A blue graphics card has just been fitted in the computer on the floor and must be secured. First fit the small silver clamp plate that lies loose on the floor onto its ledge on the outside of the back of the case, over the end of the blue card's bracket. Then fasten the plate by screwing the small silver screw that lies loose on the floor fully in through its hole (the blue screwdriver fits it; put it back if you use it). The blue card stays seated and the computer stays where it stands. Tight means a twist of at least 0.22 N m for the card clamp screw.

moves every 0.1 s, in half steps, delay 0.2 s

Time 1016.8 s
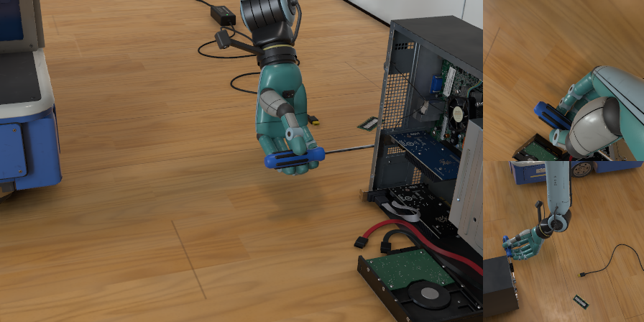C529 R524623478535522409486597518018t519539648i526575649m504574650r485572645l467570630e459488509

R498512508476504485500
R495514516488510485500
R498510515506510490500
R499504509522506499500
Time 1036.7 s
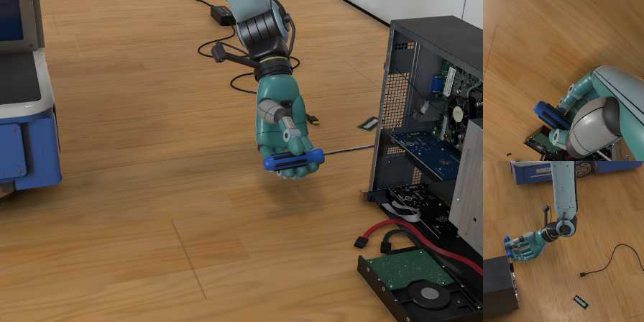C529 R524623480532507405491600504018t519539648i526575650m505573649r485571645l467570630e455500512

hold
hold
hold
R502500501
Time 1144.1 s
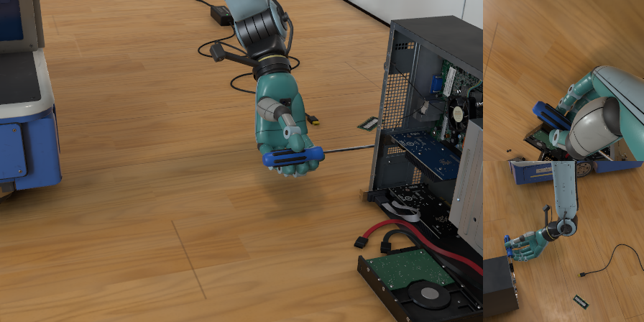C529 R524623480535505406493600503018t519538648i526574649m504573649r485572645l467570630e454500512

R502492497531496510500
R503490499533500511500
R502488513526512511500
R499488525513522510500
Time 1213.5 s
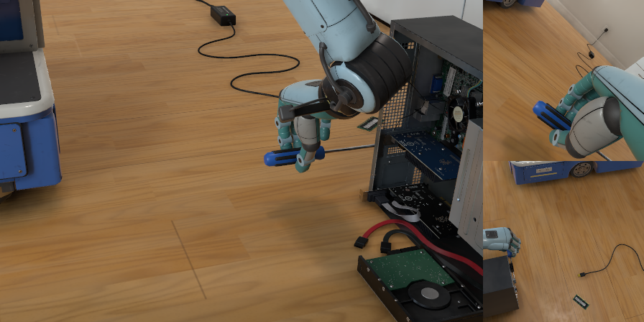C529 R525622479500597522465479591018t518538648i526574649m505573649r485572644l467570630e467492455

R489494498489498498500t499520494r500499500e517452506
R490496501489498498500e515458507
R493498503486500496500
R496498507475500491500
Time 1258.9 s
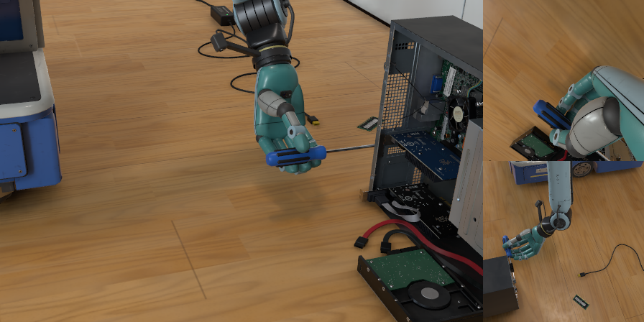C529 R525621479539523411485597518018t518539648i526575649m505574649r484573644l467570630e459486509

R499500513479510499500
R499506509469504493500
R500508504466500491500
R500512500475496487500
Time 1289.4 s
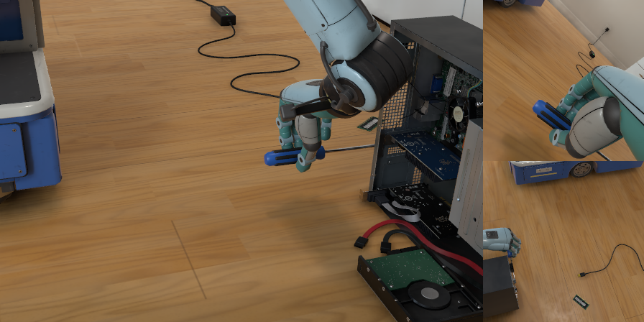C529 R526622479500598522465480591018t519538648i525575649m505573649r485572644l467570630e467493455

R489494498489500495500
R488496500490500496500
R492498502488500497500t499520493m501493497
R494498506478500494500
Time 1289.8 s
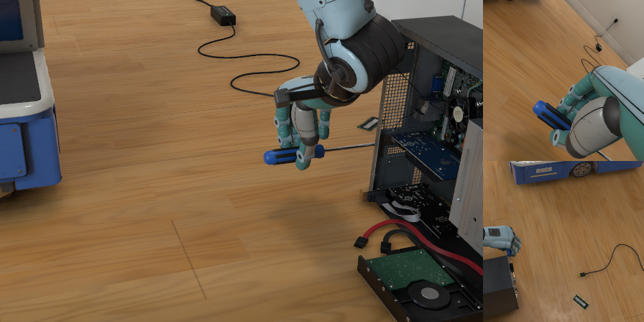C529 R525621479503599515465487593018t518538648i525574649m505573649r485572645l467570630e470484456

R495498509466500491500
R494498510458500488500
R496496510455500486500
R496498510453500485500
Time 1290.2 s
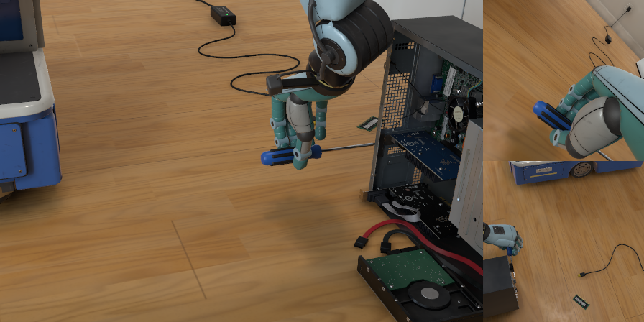C529 R524621479507600500465502594018t518538648i525574649m505573649r484573645l467570630e473474461

R495498511453500485500
R495500511451500484500
R495500511450500486500
R498500511450498486500
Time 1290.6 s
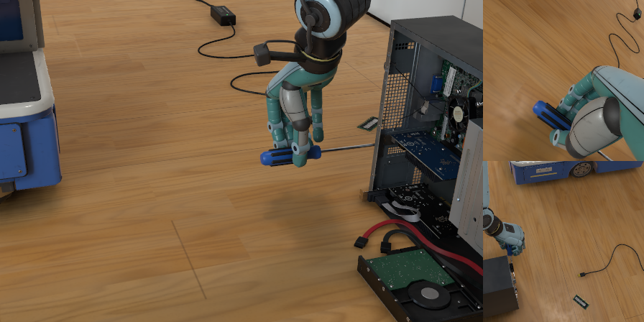C529 R524621479515596476466528590018t518538648i525574649m505573649r484573645l467570630e475463470

R498502511450498486500
R498502511453500485500
R498504511456500484500
R500504512457500485500e484510572
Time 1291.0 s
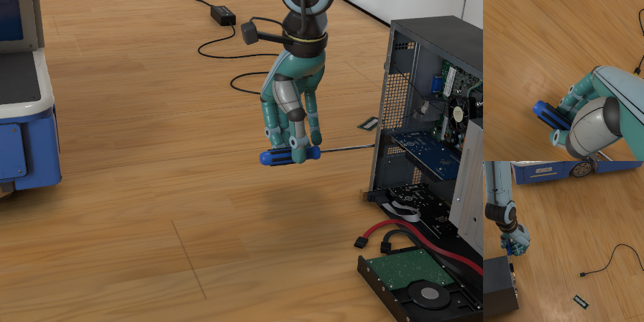C529 R523621479522585452469553579018t518538648i525574649m505573649r484573645l467570630e477459482

R497506512457500485500e469526570
R498506511456500484500t500520493e460538569
R499506509453500485500e455548569
R502506508451500484500
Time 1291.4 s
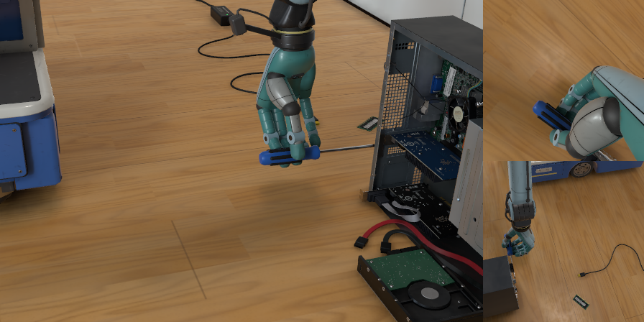C529 R523622480527571435473571565018t518539648i525574649m505573649r484573645l467570630e473461492

R503506507449498483500
R502508504449498483500
R501508503449498483500
R501508503449500483500
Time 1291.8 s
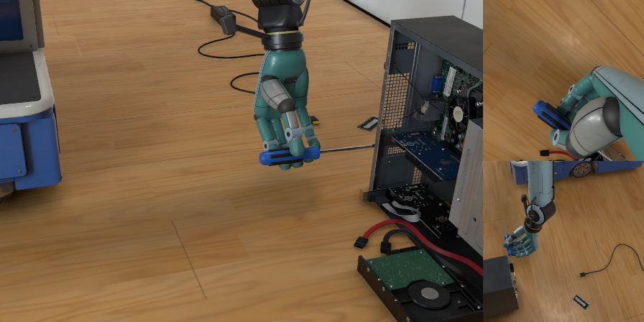C529 R523622480532550420479586546018t518539648i525575649m505574649r484573645l467570630e466471502

R501508506449500483500
R502508504449500483500
R501510503449500483500
R501508503457498485500
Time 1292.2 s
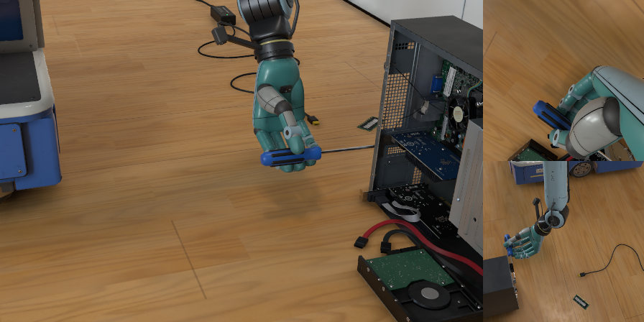C529 R524622480535526410486597522018t518539648i525575649m505574649r484573645l467570630e459485509

R499504502471498489500
hold
hold
R500500500497500498500
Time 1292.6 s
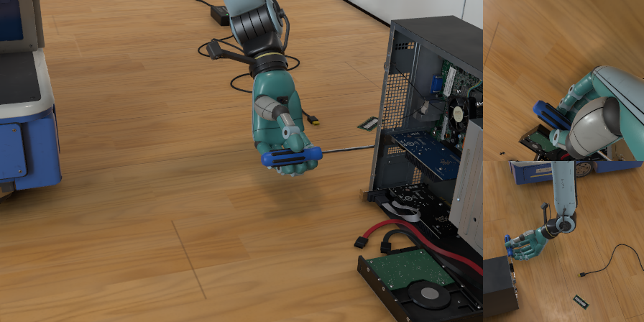C529 R524623481537507407492600505018t518539648i525575649m505574649r484573645l467570630e453498512

R498500499
hold
hold
R503500499
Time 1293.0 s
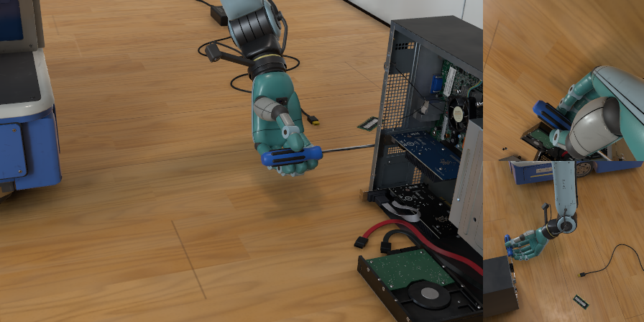C529 R524623480537505407493600503018t518539648i525575649m505574649r484573645l467570630e453499512

R504500500500502500500
hold
R503500499t501520494
hold
hold
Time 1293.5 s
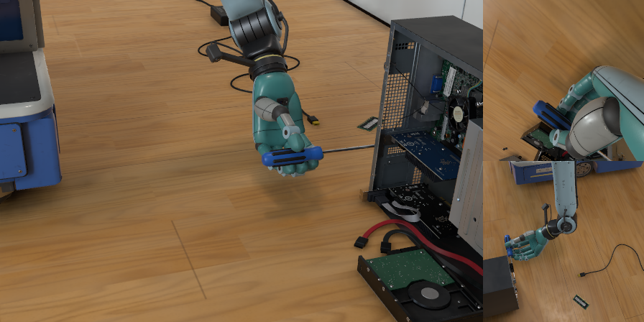C529 R524623481536506407493600503018t518539648i525575649m505574649r484573645l467570630e453499512

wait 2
R502498501
R506498501
R508498502
R508498502
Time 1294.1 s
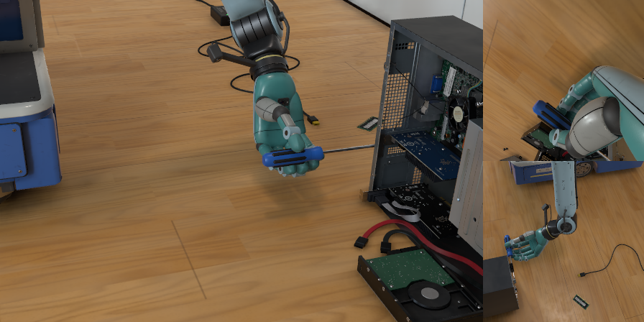C529 R524623480536505407493600503018t519539648i525575649m505573649r484573645l467570630e453500512

R506498501
hold
hold
R504490500498500503500
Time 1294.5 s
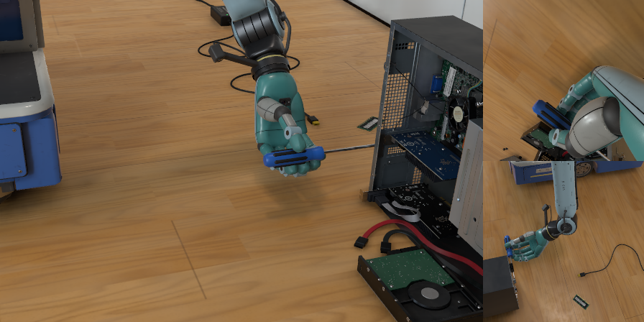C529 R525623480536506407493600503018t519539648i525575649m505573649r485572644l467570630e453500512

R506482499499500509500
R507480500509500512500
R507482500520500513500
R507486500530500512500
R506488499534502509500
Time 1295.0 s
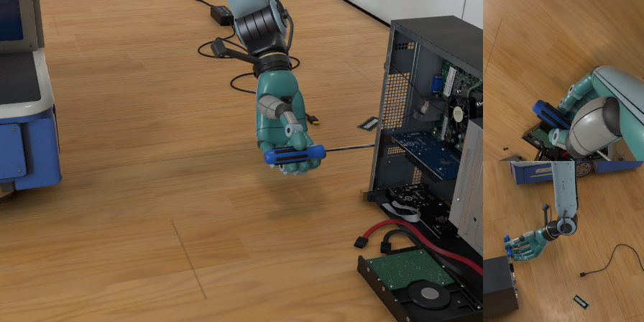C529 R525621480536508407488599504018t519539648i526575649m505574649r485573644l467570630e456495512

R504502500530502497500
R504518505521504485500
R504524505504504479500
R504520505485504479500
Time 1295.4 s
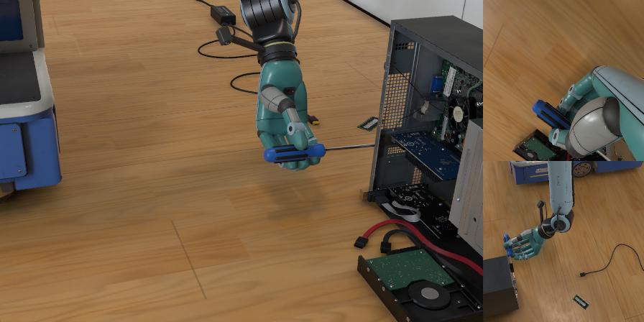C529 R525621480535524409485597520018t520539648i526575649m505574649r485573645l467570630e459486509

R505512503473502483500t498520493
R505506503468500487500
R503490502471498501500
R504474500480496513500
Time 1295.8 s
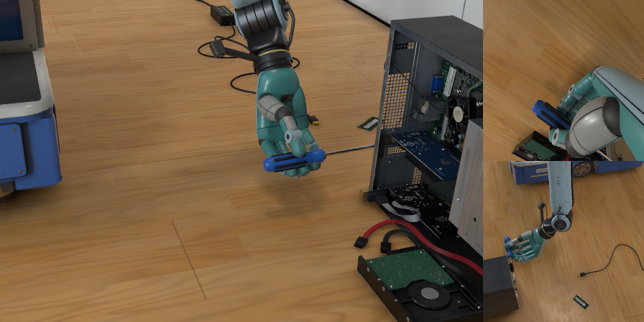C529 R525624480535515407495599514018t519539648i526575649m505573649r485573644l467570630e454496511

R506470499497496520500
R506474499515498518500
R506482499528500515500
R504486500534502509500
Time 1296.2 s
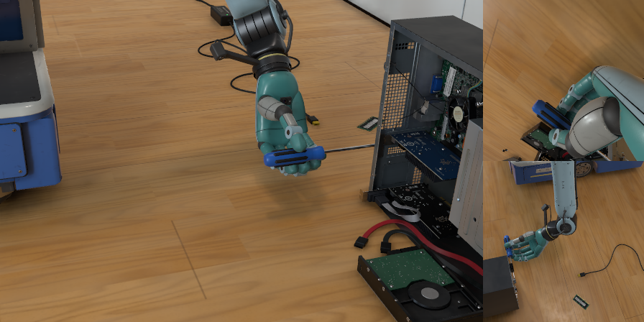C529 R525622480536508407489599505018t519539648i525575649m505574649r485573644l467570630e456495512

R505502503530504497500e515448479
R504518505521504485500
R504524505502504478500
R505520503485502479500
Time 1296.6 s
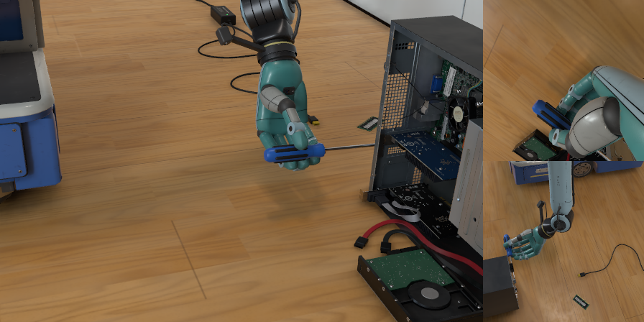C529 R525621480535524409485597520018t519539648i526575649m505574649r485573645l467570630e459486509

R505514503473502483500
R505506503468500487500
R503490502471498501500
R504474500480496513500
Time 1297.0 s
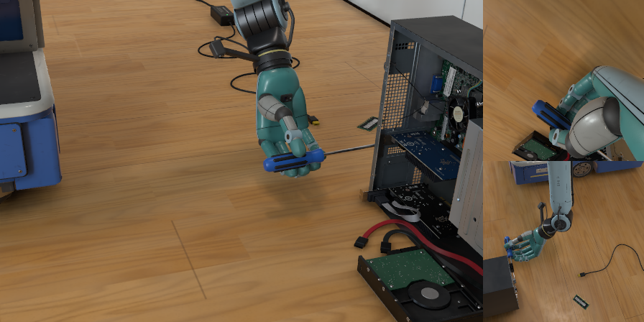C529 R525624480535515407495599514018t519539648i526575649m505574649r485573644l467570630e454497510

R506468499497496520500
R506474499515498518500t498520493
R506480499528500515500
R506486499533500511500
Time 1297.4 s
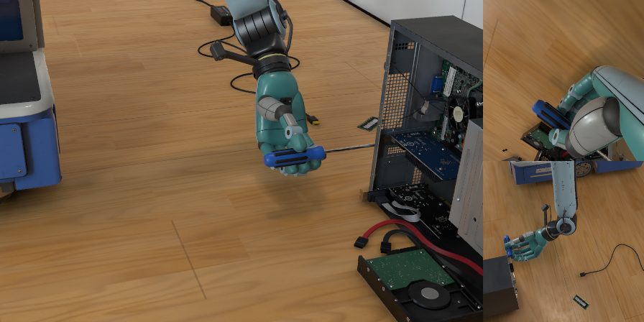C529 R525621480536508407489599505018t519539648i525575649m505574649r485573644l467570630e455496512

R506498494529496502500
R506508490519492493500
R506512490501492487500m499493498r501497499
R506512494483494485500
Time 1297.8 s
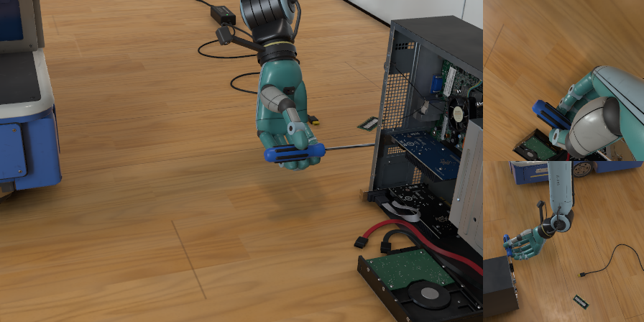C529 R525621480536524410484597519018t519539648i526575649m505574649r485573645l467570630e459485509

R504510500472498485500
R504506505468500487500
R503502511475506491500
R501498517484510495500
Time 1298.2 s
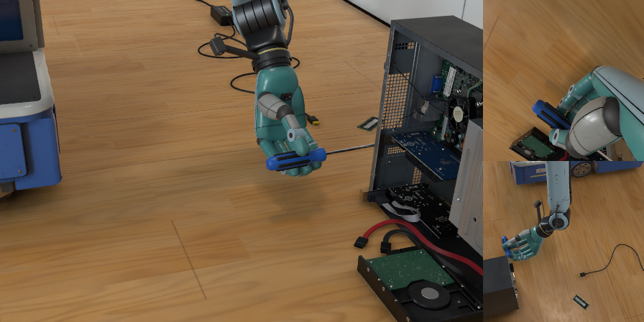C529 R526623478540515410490599512017t519539648i525575649m504573650r485573644l467570630e455494510

Rt497519493r500498499
hold
hold
hold
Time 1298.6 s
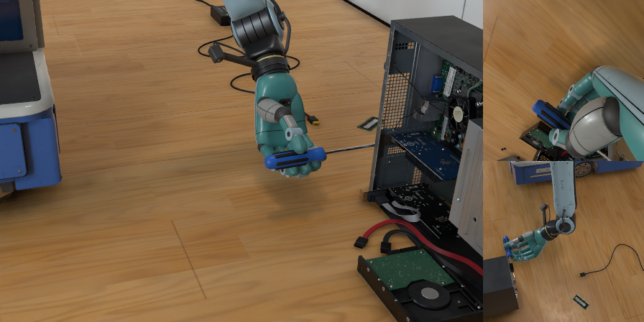C529 R525623480536506407493600504017t519539648i525575649m504573650r485573644l467570630e453500512

hold
R504502509500504496500
R503504514504508493500
R503504514513508494500
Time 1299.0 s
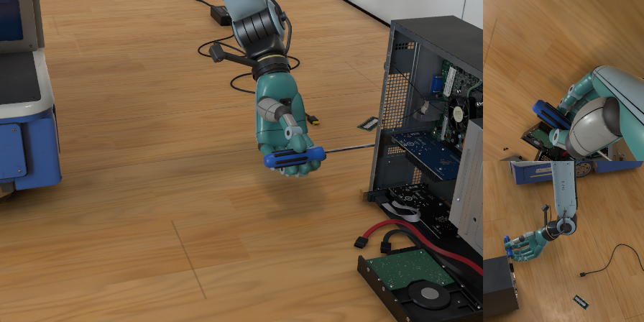C529 R525623480535505407494600503017t519539648i525575649m504573650r485573644l467570630e453500512

R504498509523504500500
R505492503532500506500
R506488499534498509500
R506478490525492513500
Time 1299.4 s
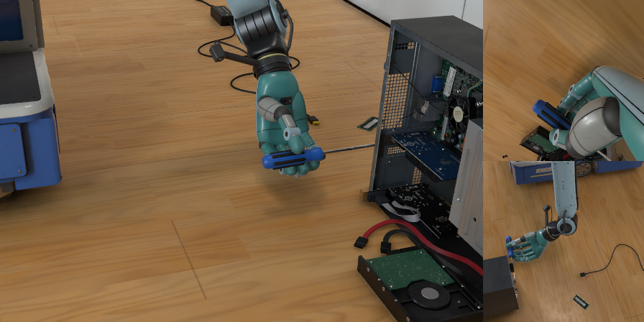C529 R525624482533513407494599512017t519539648i525575649m504573650r485573644l467570630e454496511

R509474482511486516500
R508478484493486512500
R508488491479490504500
R507498497470494496500e468568513
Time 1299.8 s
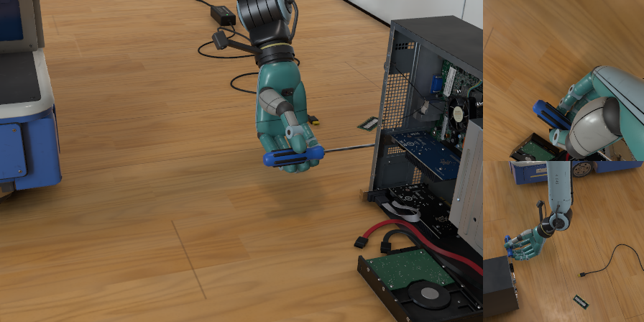C529 R525622480536524410486597520018t519539648i525575649m504574650r485573644l467570630e459485509

R505506503467498489500
R503514514476506483500
R500518523489514479500
R502514523508514486500
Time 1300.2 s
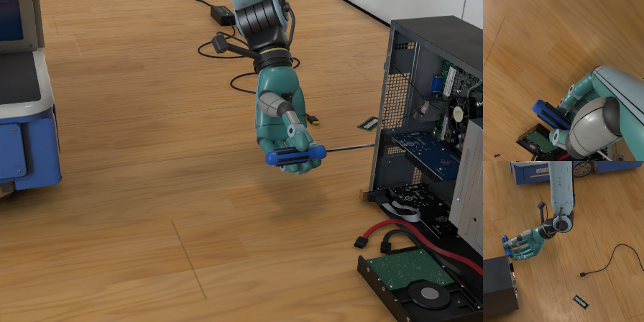C529 R525622479538509408489599505017t519539648i525575649m504573650r485573644l467570630e454496511

R503504514522508495500t497519494m501493497r500499500
R506494506531504503500
R504488500535498508500
R506480490525492513500
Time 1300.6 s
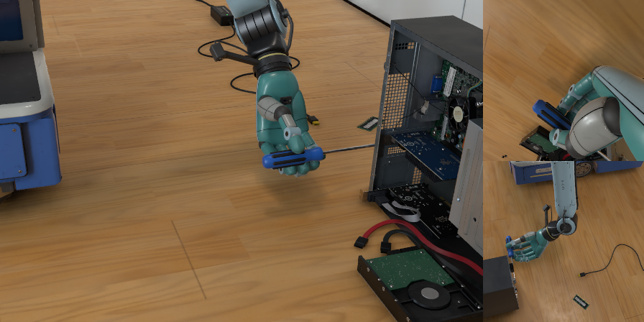C529 R525624482533513407494599512018t519539648i525575649m504574650r485573644l467570630e454497511

R509474482511486516500
R508480484493486512500
R508488491479490504500
R507500497470494496500
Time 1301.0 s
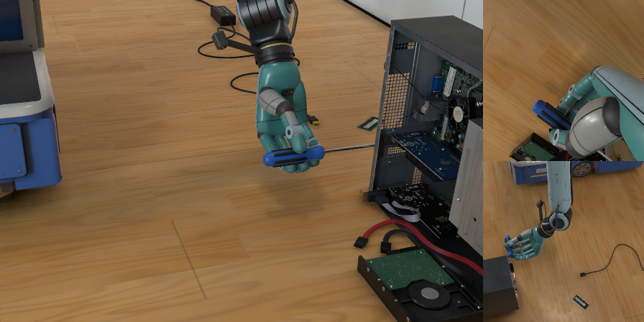C529 R525621480536524410486597520018t519539648i525575649m504574650r485573645l467570630e458486509

R505504503467498489500
R503512514476508483500
R501518522489514479500
R502514523508514486500e504514509
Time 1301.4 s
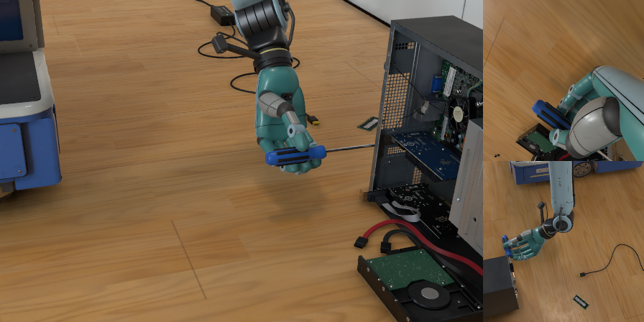C529 R525621479538509408489599505018t519539648i525575649m504574650r485573645l467570630e454496511

R503506514522508495500e529456502
R505496508533502504500e545416492
R504488500535498508500e545406483
R508480491524492515500
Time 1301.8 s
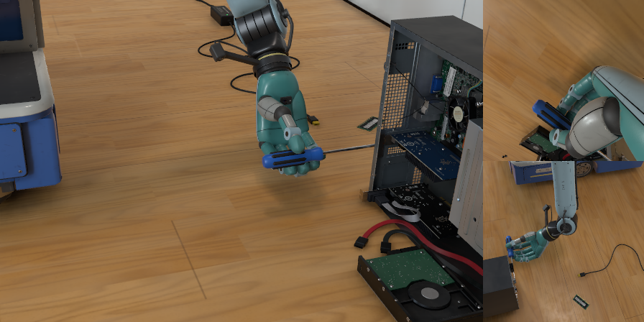C529 R525624482533514407495599512018t519539648i525575649m504574650r485573645l467570630e455495512

R509474482510486518500
R508478484493486512500
R507488488479490504500
R507498497471494494500
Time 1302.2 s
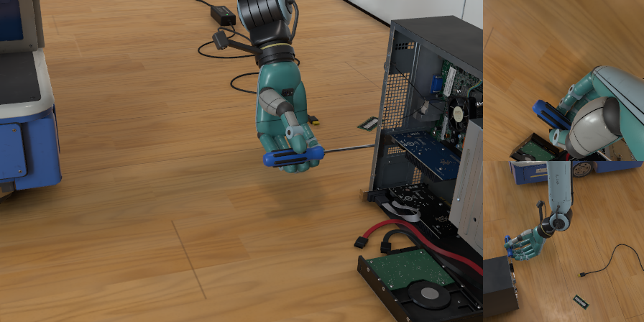C529 R525622480536524410486597520018t519539648i525575649m504574650r485573645l467570630e460485509

R505504503467498489500
R504508509475502487500
R502510513485506486500
R503508511495506490500
